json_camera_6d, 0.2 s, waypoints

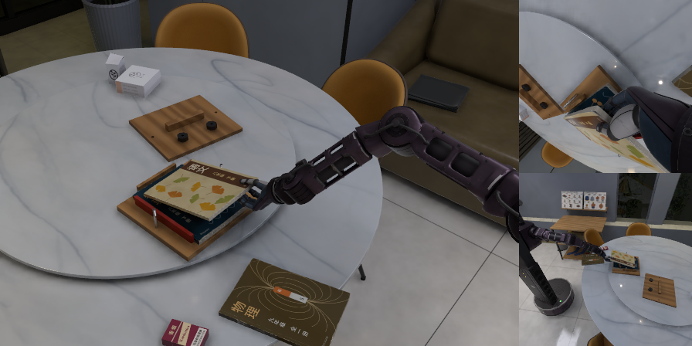R -40 29 1372, -80 -39 46, 0 76 65, 4, tips 12 32 104, 20 49 105, 2 49 105, -11 49 102, -23 46 92. Base. Camera 1020, 2 -77 -63
{"arm": {"position": [-0.040, 0.029, 1.372], "rotation": [0.606, -0.520, 0.603, 0.003, 0.759, 0.652], "gripper": 0.004, "thumb": [0.012, 0.032, 0.104], "index": [0.020, 0.049, 0.105], "middle": [0.002, 0.049, 0.105], "ring": [-0.011, 0.049, 0.102], "little": [-0.023, 0.046, 0.092]}, "base": [0.000, 0.000, 0.000]}

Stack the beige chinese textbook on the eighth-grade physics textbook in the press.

{"arm": {"position": [-0.041, 0.030, 1.373], "rotation": [0.606, -0.515, 0.606, -0.008, 0.757, 0.653], "gripper": 0.000, "thumb": [0.016, 0.067, 0.083], "index": [0.017, 0.036, 0.099], "middle": [0.004, 0.037, 0.099], "ring": [-0.011, 0.046, 0.101], "little": [-0.022, 0.044, 0.091]}, "base": [0.000, 0.000, 0.000]}
